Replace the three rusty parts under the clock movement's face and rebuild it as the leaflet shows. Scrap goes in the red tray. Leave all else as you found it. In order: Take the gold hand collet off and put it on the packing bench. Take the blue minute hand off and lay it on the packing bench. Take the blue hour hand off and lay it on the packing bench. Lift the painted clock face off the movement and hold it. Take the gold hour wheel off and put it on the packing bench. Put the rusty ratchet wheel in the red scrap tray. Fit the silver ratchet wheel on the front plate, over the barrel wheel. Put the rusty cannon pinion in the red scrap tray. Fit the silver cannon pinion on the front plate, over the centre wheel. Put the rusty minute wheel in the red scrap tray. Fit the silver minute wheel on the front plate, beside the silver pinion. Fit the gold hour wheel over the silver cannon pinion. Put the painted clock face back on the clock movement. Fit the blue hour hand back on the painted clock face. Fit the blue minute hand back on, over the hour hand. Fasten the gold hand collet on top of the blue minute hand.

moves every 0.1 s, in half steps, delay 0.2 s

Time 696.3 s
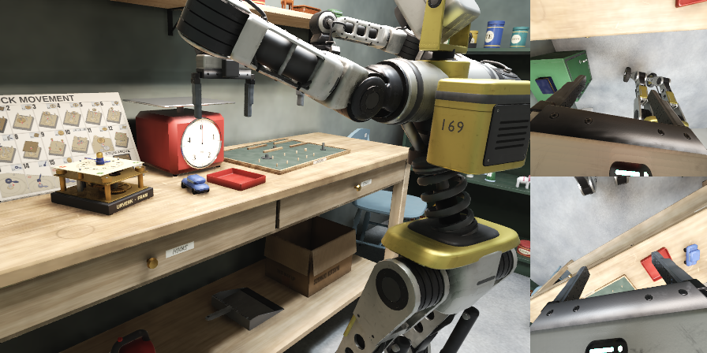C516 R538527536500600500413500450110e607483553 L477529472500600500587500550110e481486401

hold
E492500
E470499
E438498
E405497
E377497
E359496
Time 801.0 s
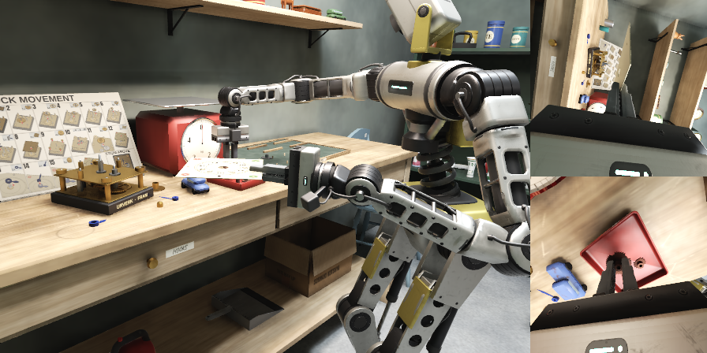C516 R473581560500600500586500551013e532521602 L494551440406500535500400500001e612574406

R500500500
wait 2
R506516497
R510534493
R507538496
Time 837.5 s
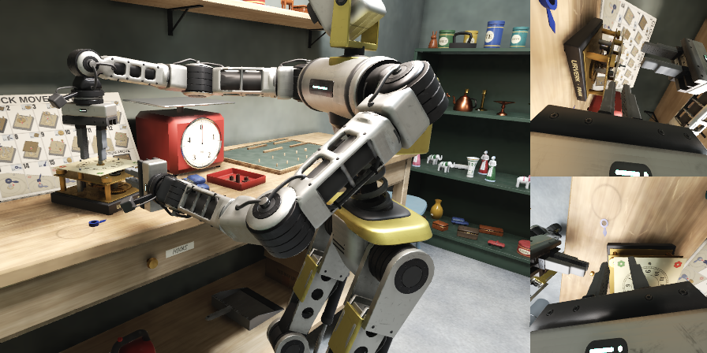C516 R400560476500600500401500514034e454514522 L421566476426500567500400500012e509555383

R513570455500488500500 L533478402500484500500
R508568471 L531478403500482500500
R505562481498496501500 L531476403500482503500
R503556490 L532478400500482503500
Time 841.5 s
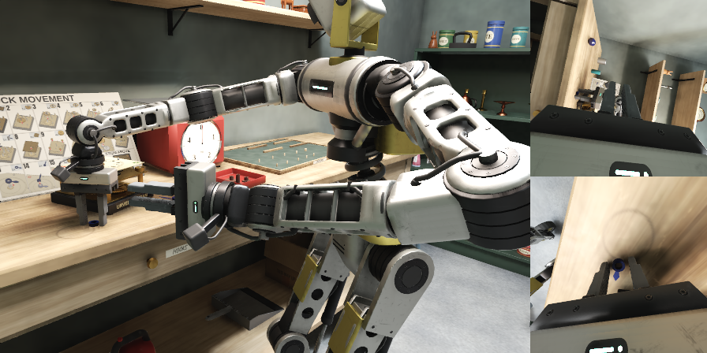C516 R403593462500600500400500503034e457528509 L449551397403500524500400500012e557529342

hold
hold
R500496500
R500476500
R500454500
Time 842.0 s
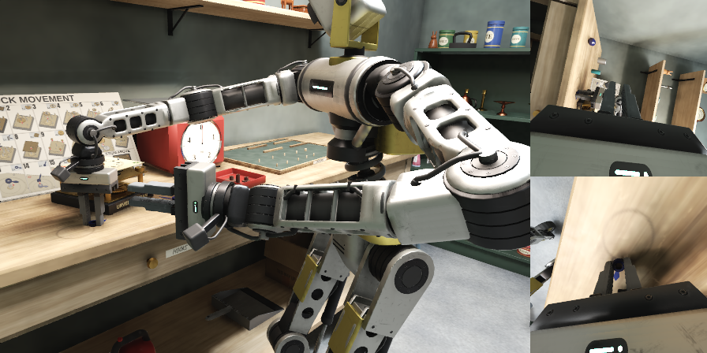C516 R403593462500600500400500503020e457528510 L449551397403500524500400500012e557529342

R500444500
R500442500
R500430500
R500418503
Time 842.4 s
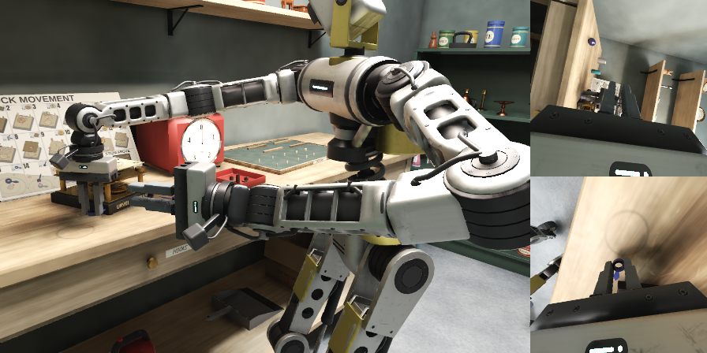C516 R403581462500600500400500503020e455523512 L449550397403500524500400500012e557529342

R496406511
R493402523
R488410547
R482428572
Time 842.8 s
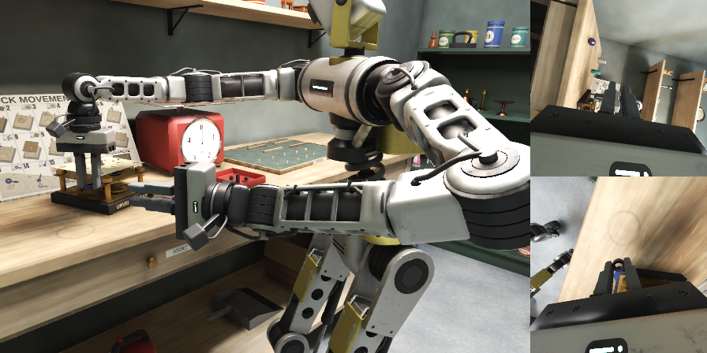C516 R402565464499600500400499503020e454513514 L449551397403500524500400500012e557529342

R478446590 L498500501
R476460597
R474474601500498500500
R473488602
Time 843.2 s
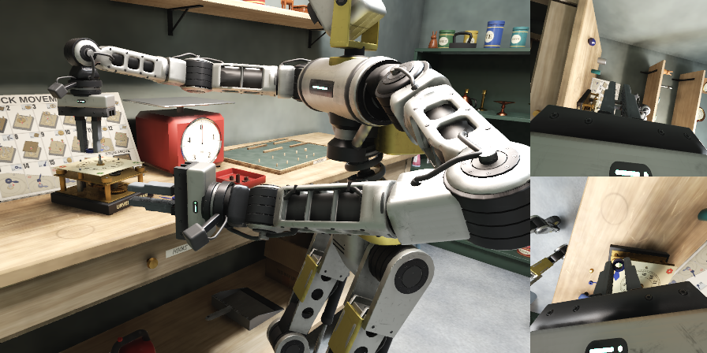C516 R398549482500600500400500503020e454507526 L449551397403500524500400500012e557529342

R475508595
R480524579
R488538550
R494542525
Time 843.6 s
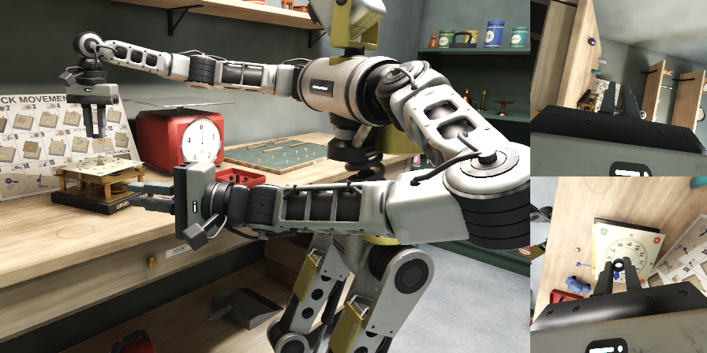C516 R393549501500600500400500502020e455508536 L449551397403500524500400500012e557529342

R498534507
R500522500
R500510500500500500500
R500502500
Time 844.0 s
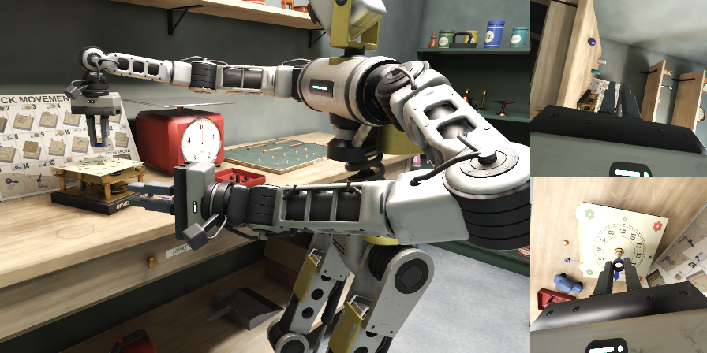C516 R392557505500600500400500502020e456511538 L449551397403500524500400500012e557529342

hold
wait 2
R499512498
R498526497
R498532497
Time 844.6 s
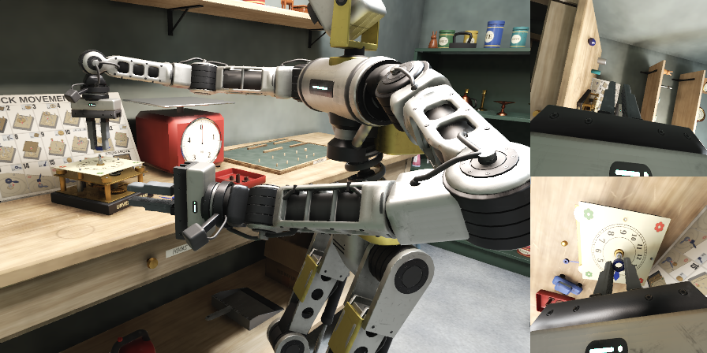C516 R392557505500600500400500502020e456511538 L449551397403500524500400500012e557529342

R499528498
R500522500
R500516500
R500510500
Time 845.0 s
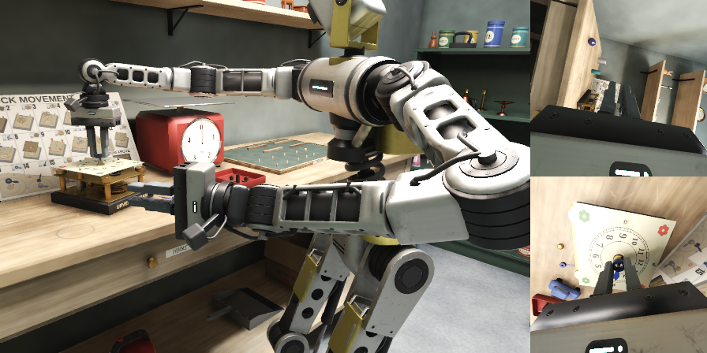C516 R391564505500600500400500502020e456514537 L449551397403500524500400500012e557529342

hold
hold
hold
R500504500
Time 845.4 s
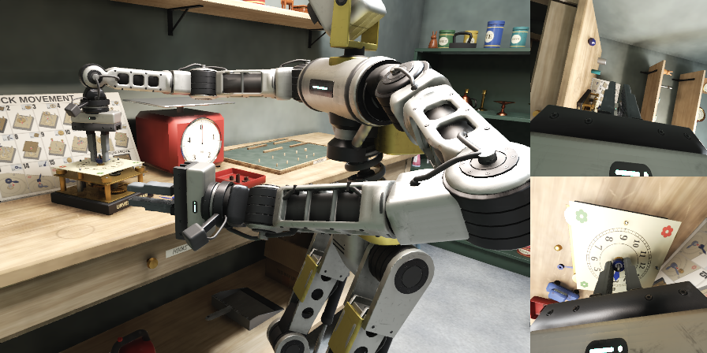C516 R391566505500600500400500502020e456515538 L449551397403500524500400500012e557529342

R500508500
R500508500
hold
hold
hold
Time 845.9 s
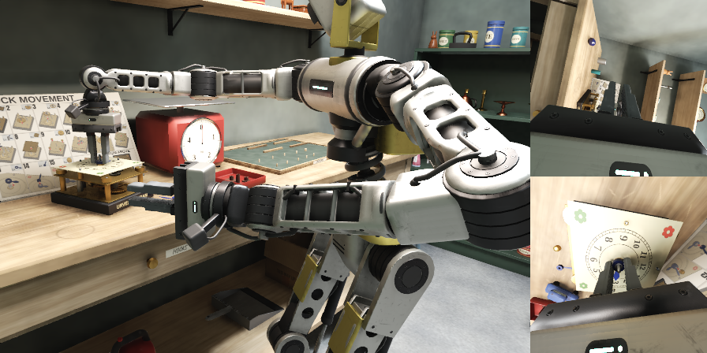C516 R391567505500600500400500502020e456515538 L449551397403500524500400500012e557529342

R500500500500500500514
hold
hold
hold
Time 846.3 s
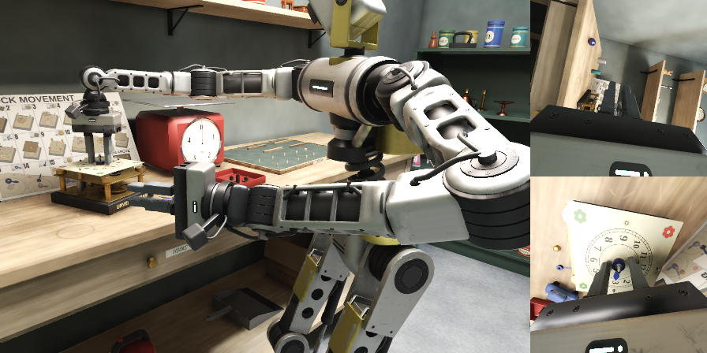C516 R391567505500600500400500502034e456515538 L449551397403500524500400500012e557529342

R500488500
R500466500
R500448500
R503442500500498500500
R514446502500490500500
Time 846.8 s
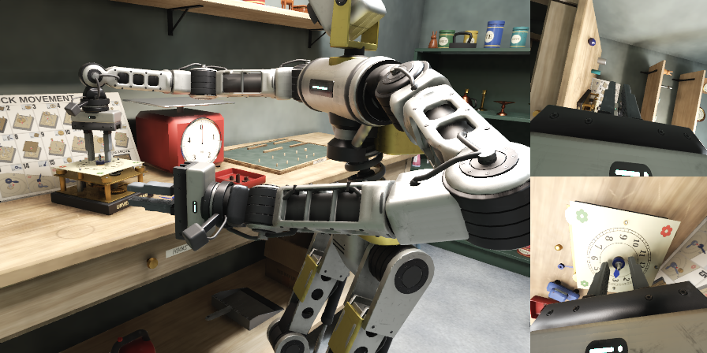C516 R391562505500600500400500502034e456512537 L449551397403500524500400500012e557529342

R532454506500478500500
R553476507500462500500
R569508508499450498500
R579532510500444497500
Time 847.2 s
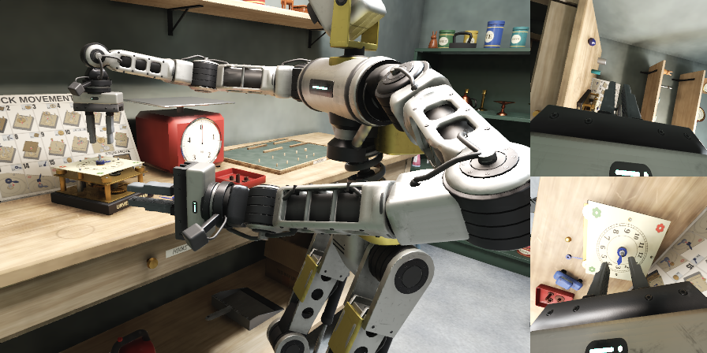C516 R396551505499600500401499490034e458509545 L449551397403500524500400500012e557529342

R581542511502442499500
R583544509500442500500
R583542509499442498500
R581542511500442497500
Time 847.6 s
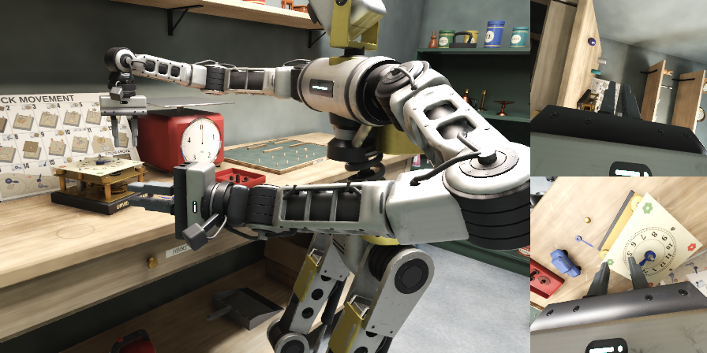C516 R413558507499600500413499451034e465514560 L449551397403500524500400500012e557529342

R580544509500442497500
R576550507499448498500
R566558507499456498500
R548564506502466499500
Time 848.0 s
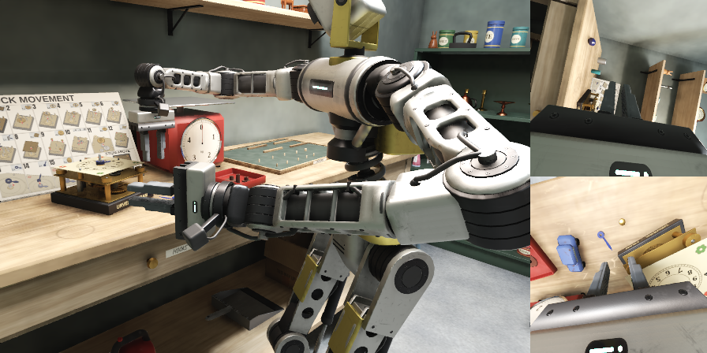C516 R430567509499600500442500419034e472517570 L449551397403500524500400500012e557529342

R528564504502480499500
R513560500499492498500
R503554500
R501540502500500500500
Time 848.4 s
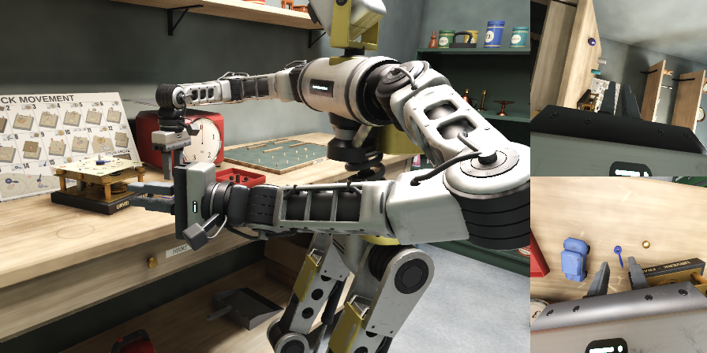C516 R439580510500600500460500408034e476521573 L449551397403500524500400500012e557529342

R500518500
hold
hold
hold
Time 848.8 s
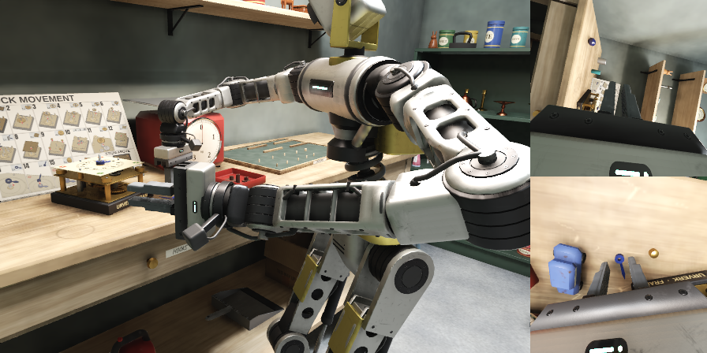C516 R439587511500600500460500408034e476523572 L449551397403500524500400500012e557529342

R500500500
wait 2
R499512498500500500496
R499526496
R500528497
R502522499
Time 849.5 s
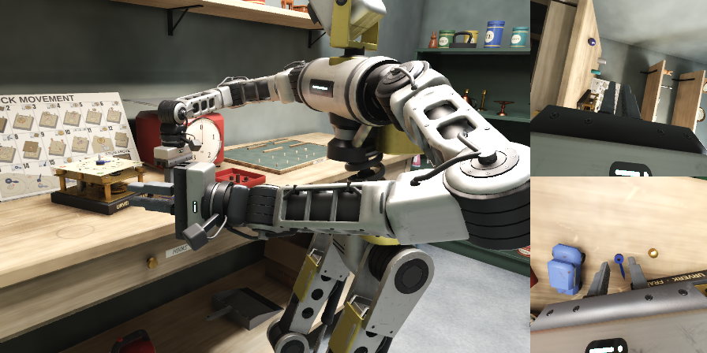C516 R439589510500600500460500408030e475524572 L449551397403500524500400500012e557529342

R500512500
hold
hold
hold
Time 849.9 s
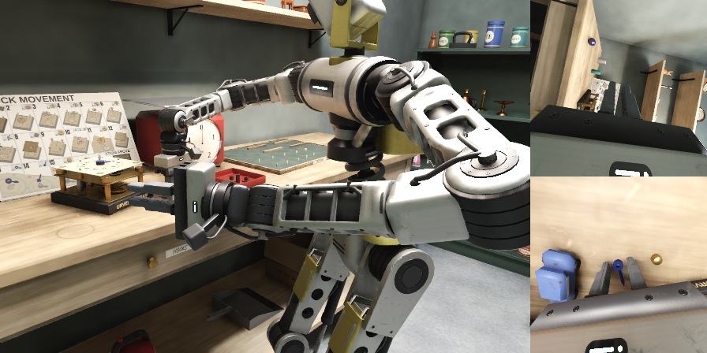C516 R439593510500600500460500408030e475525571 L449551397403500524500400500012e557529342

R500500500500500500470
hold
hold
hold
R500488500
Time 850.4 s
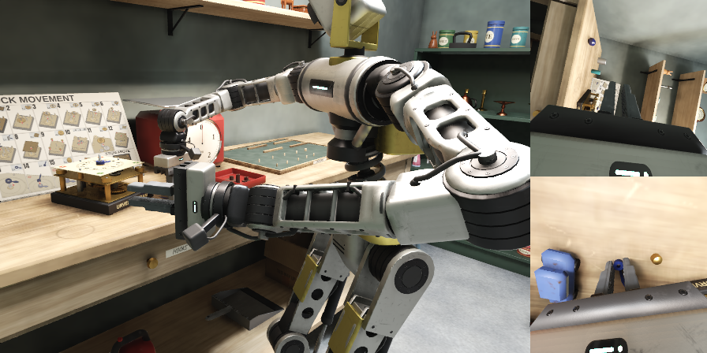C516 R439593510500600500460500408017e475525571 L449551397403500524500400500012e557529342

R500466500
R500450500
R501446502
R500438500
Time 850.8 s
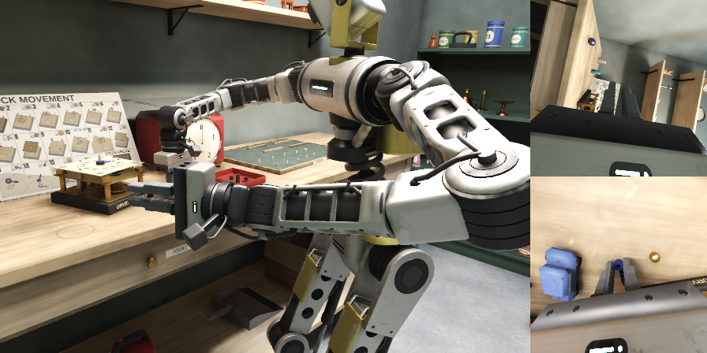C516 R439588510500600500460500408017e475523572 L449551397403500524500400500012e557529342

R499428498
R486420498
R465416497
R440424494
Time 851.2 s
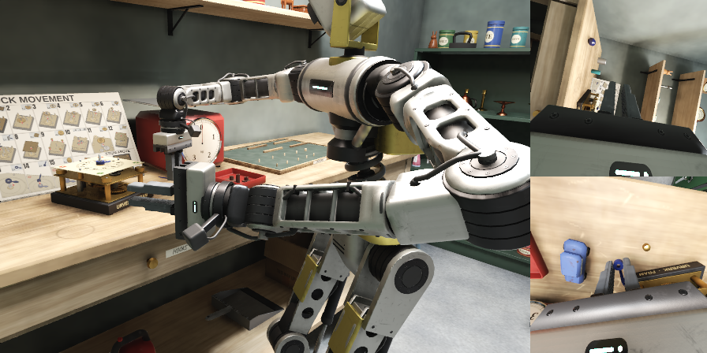C516 R438571510500600500460500408017e475519572 L449550397403500524500400500012e557529342

R419442489e461476456
R406458489
R401464490
R400466491
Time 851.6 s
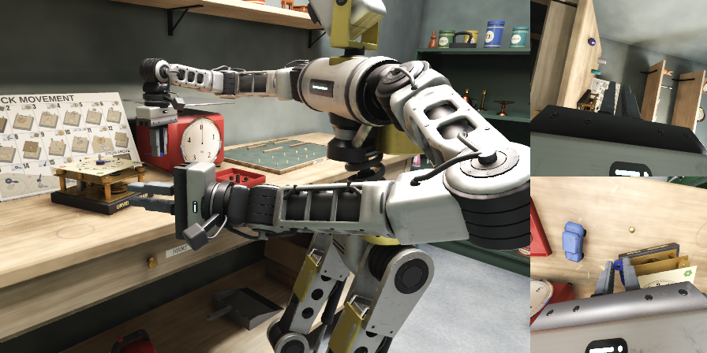C516 R422558508501600500460500408017e467514563 L449551397403500524500400500012e557529342

R399466490
R403476489
R409492490
R430512494
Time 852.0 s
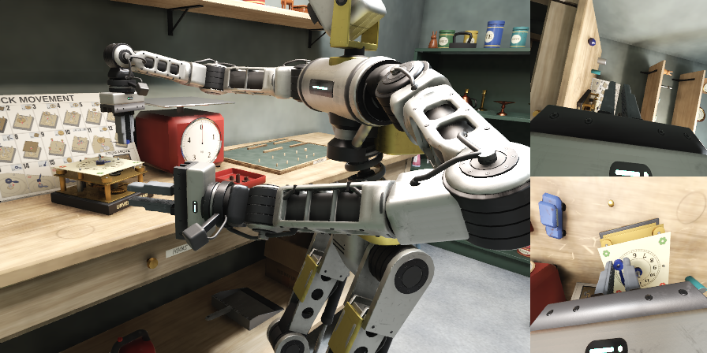C516 R401551506501600500460500408017e458510547 L449551397403500524500400500012e557529342

R460530498
R484534499
R496528501
R498518501
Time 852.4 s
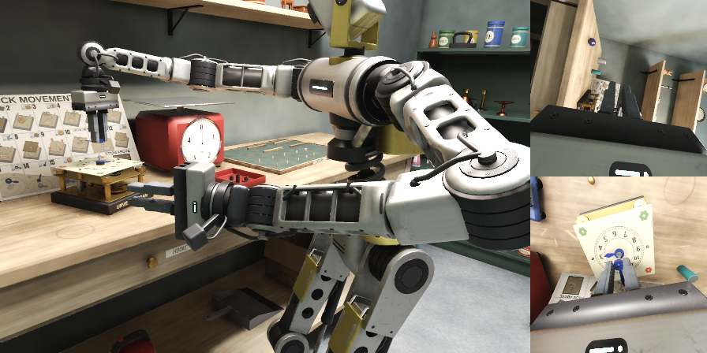C516 R391554505501600500460500408017e455510536 L449551397403500524500400500012e557529342

hold
hold
hold
hold
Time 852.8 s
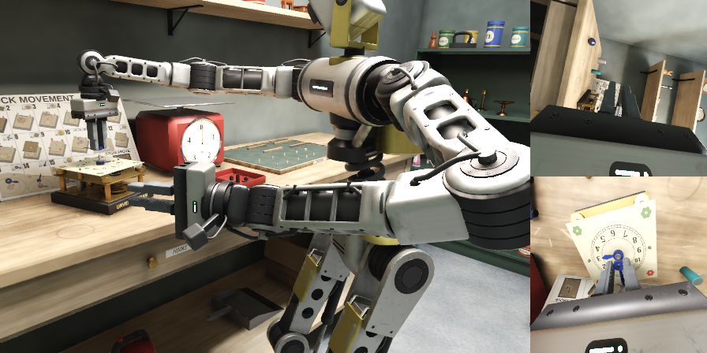C516 R391557505500600500460500408017e455511536 L449551397403500524500400500012e557529342

hold
R502510499
R502520499
R501526502
R501524502
R500520500
R500518500
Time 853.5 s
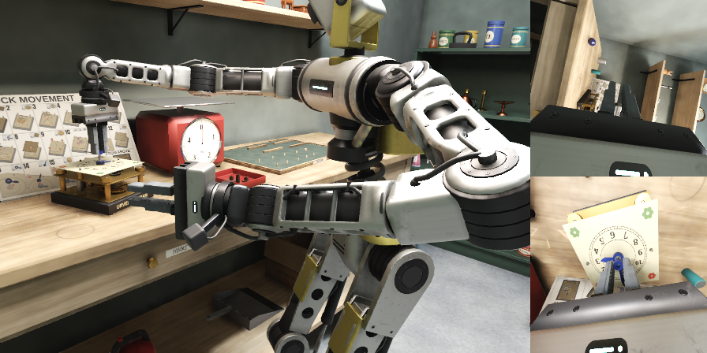C516 R391562505500600500460500408017e456513537 L449551397403500524500400500012e557529342

R500514500
hold
hold
hold
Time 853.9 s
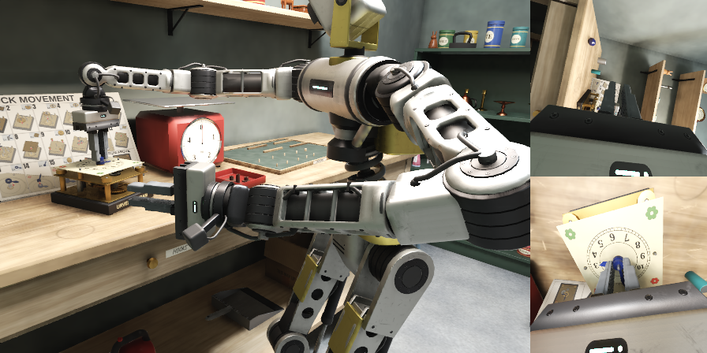C516 R391565505500600500460500408017e456514537 L449550397403500524500400500012e557529342

hold
R500500500500500500513
hold
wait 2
R500488500
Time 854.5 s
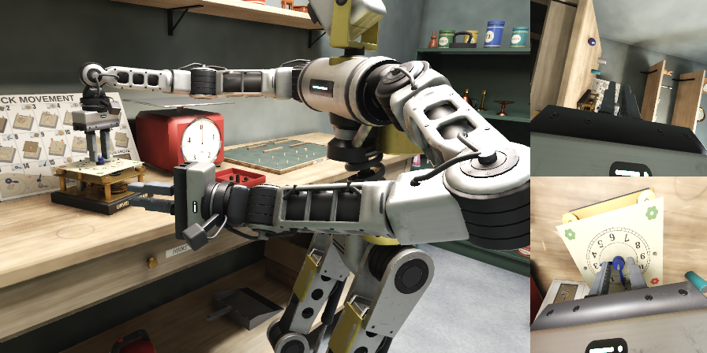C516 R391565505500600500460500408030e456514537 L449551397403500524500400500012e557529342

R500466500
R506448498
R518442497
R538460494
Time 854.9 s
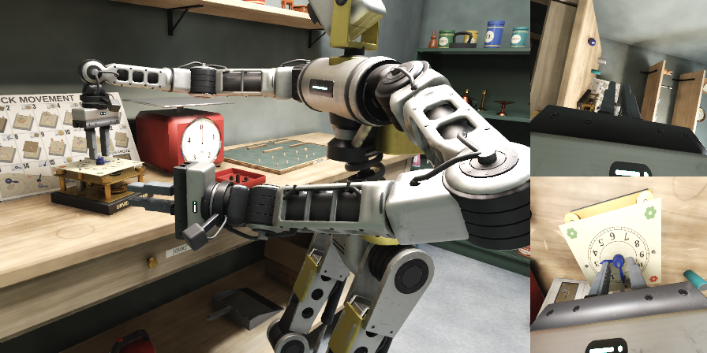C516 R392560505500600500460500408030e456512538 L449551397403500524500400500012e557529342

R566494487
R587526481
R594544481
R595550480
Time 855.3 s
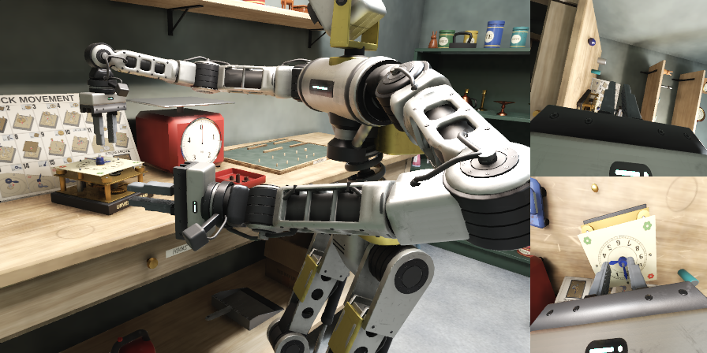C516 R402555503500600500460500408030e459512548 L449551397403500524500400500012e557529342

R594552478
R587556481
R573562484
R554564489
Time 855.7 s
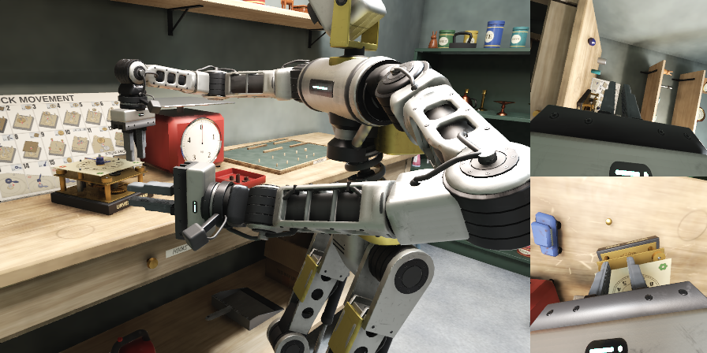C516 R422565498499600500460500408030e464518558 L449551397403500524500400500012e557529342

R534566492
R518562497
R507556500
R502540499
